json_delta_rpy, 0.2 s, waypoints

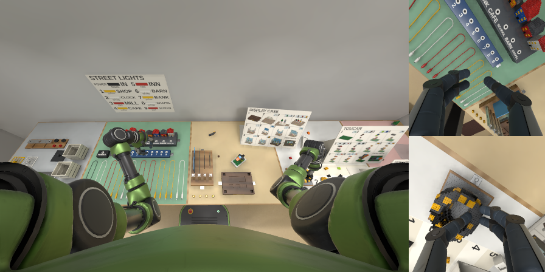R 373 -621 79, 2 2 -100, 79 61 3, 12, tips 0 -17 146, 12 13 147, -12 11 147. L 452 339 222, 0 0 -100, 74 -67 0, 24, tips 0 21 146, 12 -20 147, -12 -20 147. Base. Head 0 59. Camera 101 0 960, 51 0 -86, 0 -100 0

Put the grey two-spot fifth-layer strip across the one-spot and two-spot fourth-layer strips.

{"right": {"position": {"x": -0.1, "y": -0.1, "z": -1.0}, "rotation": {"roll": 0.0, "pitch": 0.0, "yaw": -0.4}, "grip": 0.12, "thumb": {"thumb_x": 0.0, "thumb_y": -2.0, "thumb_z": -0.1}, "index": {"index_x": 0.0, "index_y": 2.4, "index_z": 0.0}, "middle": {"middle_x": 0.0, "middle_y": 2.3, "middle_z": -0.1}}, "left": {"position": {"x": 0.3, "y": 0.2, "z": -0.1}, "thumb": {"thumb_x": 0.0, "thumb_y": -0.7, "thumb_z": -0.1}, "index": {"index_x": 0.0, "index_y": 0.5, "index_z": -0.1}, "middle": {"middle_x": 0.0, "middle_y": -1.3, "middle_z": 0.0}}, "base": {"forward": 0.2, "left": 0.5, "turn_left": 0.0}}
